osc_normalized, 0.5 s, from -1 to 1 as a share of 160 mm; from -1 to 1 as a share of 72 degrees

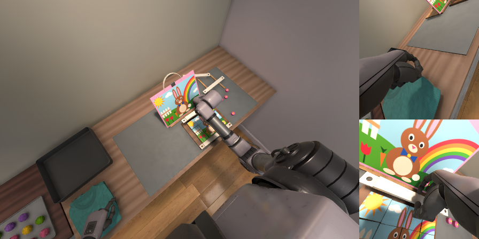R 408 -359 68, -22 1 -98, 95 -22 -21, 11, tips 15 27 109, 22 61 110, 5 45 62, -12 43 55, -28 40 51. L 260 329 94, -1 0 -100, -85 53 1, 0, tips 33 -78 94, 26 -110 122, 5 -40 64, -11 -37 58, -27 -36 54. Base. Head -39 69. Camera 203 -36 828, 28 -23 -93, -63 -77 0

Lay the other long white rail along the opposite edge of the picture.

[-0.026, 0.009, -0.067, -0.022, -0.141, -0.011, 1.00, 0.000, 0.000, 0.000, 0.000, 0.000, 0.000, 0.000, 0.000, 0.000, 0.000, 0.000, 0.000, 0.000, 0.000, 0.000, 0.000, 0.000, 0.000, 0.000, 0.000, 0.000, 1.00, 0.000, 0.000, 0.000, 0.000, 0.000, 0.000, 0.000, 0.000, 0.000, 0.000, 0.000, 0.000, 0.000, 0.000, 0.000, 0.000, 0.000, 0.000, 0.000, 0.000]
